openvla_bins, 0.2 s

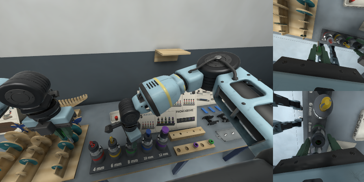R -29 241 452, 0 81 59, -51 -51 70, 58. L -264 163 342, -1 81 59, 99 -8 14, 15. Base. Head -10 36. Camera 606, 0 -81 -58

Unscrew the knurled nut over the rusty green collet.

128 128 128 128 128 128 43 128 128 128 128 128 128 0 128 128 128 128 128
